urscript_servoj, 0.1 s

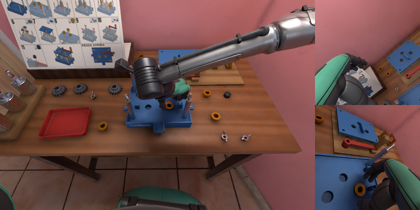R joints 113 12 -112 113 67 -93 132, 432 6 887, 2 -2 -100, 86 -51 3, 45, tips 15 16 124, 24 75 125, 6 76 126, -10 40 63, -21 38 58. L joints 127 41 -82 99 84 -93 57, 519 115 1198, 0 0 -100, -100 0 0, 96, tips 15 12 123, 21 -106 124, 4 -106 125, -13 -107 122, -28 -104 102. Torso joints 225. Base. Head 6 46. Camera 142 9 1265, 58 8 -81, 11 -99 -2
servoj([1.9660, 0.2076, -1.9545, 1.9659, 1.1678, -1.6263, 2.3108]) # right
rq_move(136) # right
set_thumb([0.015, 0.016, 0.124]) # right
set_index([0.024, 0.075, 0.125]) # right
set_middle([0.006, 0.076, 0.126]) # right
set_ring([-0.010, 0.040, 0.063]) # right
set_little([-0.021, 0.038, 0.058]) # right
servoj([2.2162, 0.7117, -1.4386, 1.7209, 1.4664, -1.6225, 0.9992]) # left
rq_move(0) # left
set_thumb([0.015, 0.012, 0.123]) # left
set_index([0.021, -0.106, 0.124]) # left
set_middle([0.004, -0.106, 0.125]) # left
set_ring([-0.013, -0.107, 0.122]) # left
set_little([-0.028, -0.104, 0.102]) # left
set_torso([0.225])
set_base([0.000, 0.000, 0.0000])
set_head([0.1108, 0.8036])

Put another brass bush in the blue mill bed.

servoj([2.0495, 0.2392, -1.8871, 1.9866, 1.2590, -1.6642, 2.2581]) # right
rq_move(141) # right
set_thumb([0.015, 0.017, 0.124]) # right
set_ring([-0.010, 0.040, 0.065]) # right
servoj([2.2161, 0.7118, -1.4383, 1.7218, 1.4662, -1.6230, 1.0000]) # left
